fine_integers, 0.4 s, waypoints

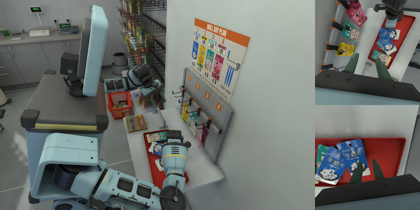R 447 -104 854, 0 1 -100, 14 -99 -1, 28. L 448 117 1117, 42 -26 -87, -91 -11 -41, 50. Base. Camera 207 -622 1674, 24 77 -59, 96 -29 0
44719,-10393,85365,-31279,-2213,29,2814,44847,11687,111650,-21374,20151,-7580,4972,0,0,0

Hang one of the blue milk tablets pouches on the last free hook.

45628,-8857,82003,-31274,-2348,31,2800,45039,12240,111059,-18491,22061,-9098,4972,4,1,-1
